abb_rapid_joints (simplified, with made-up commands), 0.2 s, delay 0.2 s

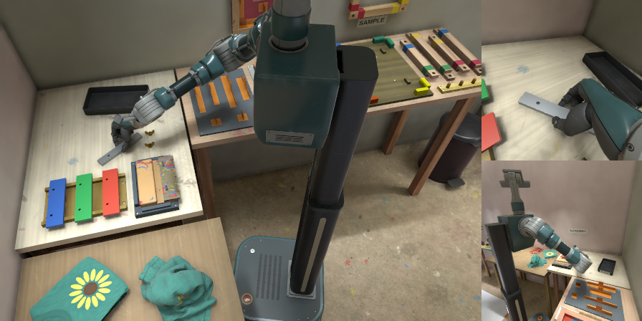R joints 35 39 -63 90 10 -57 102, 595 -141 15, 21 32 -92, 83 -56 0, 11, tips 16 29 124, 15 65 125, 7 45 63, -10 43 56, -22 41 51. Torso joints 836. Base. Camera 60 687 1005, 9 -63 -77, -99 -12 -1
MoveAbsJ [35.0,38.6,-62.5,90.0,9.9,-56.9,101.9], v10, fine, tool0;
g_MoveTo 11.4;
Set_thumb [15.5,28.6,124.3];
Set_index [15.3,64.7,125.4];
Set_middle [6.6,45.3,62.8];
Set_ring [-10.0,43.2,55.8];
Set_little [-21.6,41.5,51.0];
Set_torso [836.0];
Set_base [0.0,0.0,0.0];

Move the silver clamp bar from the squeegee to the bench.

MoveAbsJ [35.0,38.5,-62.5,89.9,9.9,-56.9,101.9], v10, fine, tool0;
g_MoveTo 16.8;
Set_thumb [15.4,24.6,124.6];
Set_index [15.4,68.4,125.7];
Set_middle [6.6,45.3,62.7];
Set_ring [-10.3,42.6,55.9];
Set_little [-21.2,41.5,51.0];
